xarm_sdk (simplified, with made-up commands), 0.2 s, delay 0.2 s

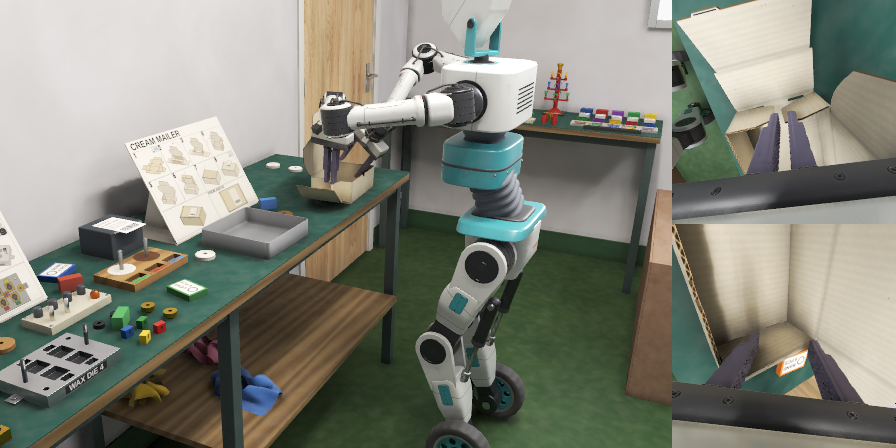R 530 -89 71, 61 -24 -76, 77 -3 63, 70. L 504 97 73, 10 -11 -99, 99 3 10, 12. Base. Camera -543 1942 696, 46 -82 -34, -87 -49 1
right.set_servo_cartesian([530.0, -88.9, 71.3, 140.0, 9.6, 80.2])
right.set_gripper_position(464)
left.set_servo_cartesian([504.5, 96.8, 73.0, 174.1, 6.5, 91.1])
left.set_gripper_position(80)
base.move(0.0, 0.0, 0.0)

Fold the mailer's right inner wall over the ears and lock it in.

right.set_servo_cartesian([532.8, -89.1, 68.2, 140.2, 9.8, 80.3])
left.set_servo_cartesian([503.0, 99.4, 60.8, 175.1, 5.8, 91.3])
left.set_gripper_position(89)
base.move(0.0, -0.2, 0.0)
